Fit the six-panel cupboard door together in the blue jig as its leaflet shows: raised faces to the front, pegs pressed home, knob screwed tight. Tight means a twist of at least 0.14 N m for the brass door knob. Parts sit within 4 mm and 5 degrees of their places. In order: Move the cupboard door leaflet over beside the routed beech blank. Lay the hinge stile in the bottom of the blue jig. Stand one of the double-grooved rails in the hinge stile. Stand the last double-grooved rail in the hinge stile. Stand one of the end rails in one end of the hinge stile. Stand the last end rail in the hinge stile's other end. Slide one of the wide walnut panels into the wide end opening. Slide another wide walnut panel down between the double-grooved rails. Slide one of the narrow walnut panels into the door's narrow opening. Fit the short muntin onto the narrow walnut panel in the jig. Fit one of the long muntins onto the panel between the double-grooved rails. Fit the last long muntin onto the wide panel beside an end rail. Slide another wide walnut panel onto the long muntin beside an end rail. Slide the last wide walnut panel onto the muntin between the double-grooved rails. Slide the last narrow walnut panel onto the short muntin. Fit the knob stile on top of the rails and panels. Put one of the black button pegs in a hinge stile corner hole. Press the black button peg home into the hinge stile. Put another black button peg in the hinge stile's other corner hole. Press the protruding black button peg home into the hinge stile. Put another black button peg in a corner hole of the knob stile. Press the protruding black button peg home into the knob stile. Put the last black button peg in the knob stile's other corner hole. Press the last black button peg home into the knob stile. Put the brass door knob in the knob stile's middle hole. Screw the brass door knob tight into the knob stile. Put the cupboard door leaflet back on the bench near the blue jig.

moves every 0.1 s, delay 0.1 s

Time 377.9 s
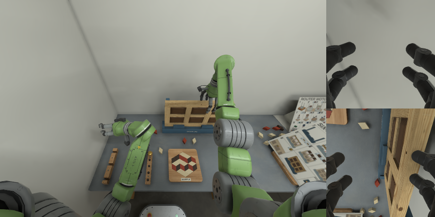C545 R565619376499600507486493599086t518446647i518548647m482549647r482450647e556584302 L426625340417540539445455429066t519541646i518459647m482459646r482541646e454638253 E500545

R498504483512470497500t500508500i500488486m500488489r500511491e499525470 L500497494e500499499
R496506482511470498500t500508497i500488487m500488486r500513485 L499497494e499498496
R493507481511470498500t500509493i500489491m500489489r500511488e501514487 L499497493e499498496
R491509480510470498500t500509491i500490497m500490494r500510493 L500497492
R488510480510469497500t500509488i500490499m500490498r500510497 L500496492
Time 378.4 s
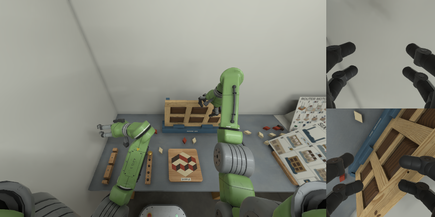C545 R563621367493596527436475573053t518460642i518529631m482530632r482469632e556598286 L426623337417540539445455429066t519541646i518459647m482459646r482541646e453636251 E500545

R485512481509469497500t500511490i500495500m500489499r500511499 L500496492
R482514482507469497500t500509493i500495499m500495499r500506499 L500497492
R479516483506468497500t500508497i500496500m500495500r500505500 L499497492
R475517484506468496500t500507499m500498500r500503500 L499497492
R472518484506469496500t500506500 L499496492
